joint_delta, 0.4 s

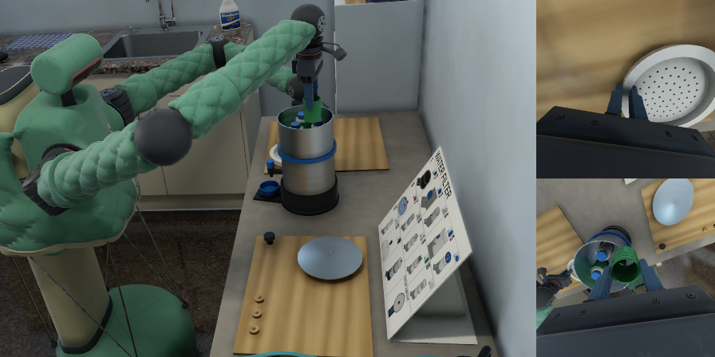R joints 123 29 -98 87 -62 100 -111, 780 -76 373, 0 -1 -100, -18 -98 1, 47. L joints 98 59 -97 111 -87 88 -153, 727 320 30, 0 0 -100, -41 -91 1, 12. Torso joints 473. Base. Camera 832 -1430 984, -12 84 -53, 99 9 -8

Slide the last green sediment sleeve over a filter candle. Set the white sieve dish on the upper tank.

R488445495470502474552494 L501499500501500501501495 B500500500
